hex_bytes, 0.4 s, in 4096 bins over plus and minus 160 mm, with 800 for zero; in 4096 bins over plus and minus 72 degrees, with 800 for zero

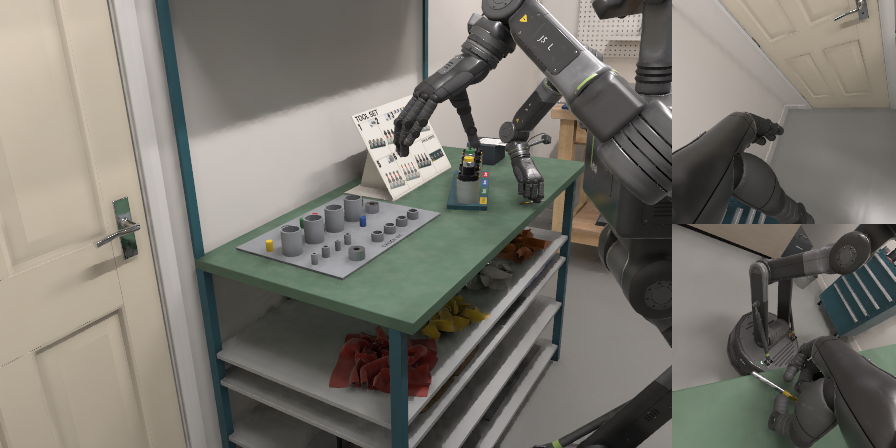R 565 664 1786, 0 100 0, 20 0 -98, 8, tips 18 31 106, 18 63 108, 7 43 74, -10 40 66, -22 39 60. L 147 245 943, 0 100 0, 99 0 13, 96, tips 15 12 123, 21 -106 124, 4 -106 125, -13 -107 122, -28 -104 102. Base. Camera 668, -2 37 93, 100 5 0

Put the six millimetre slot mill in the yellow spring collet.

7FB7FC8537FD7FC7FCEAF8008008008008008008008008008008008008008008007FF7FF800800800800000800800800800800800800800800800800800800800800800800800
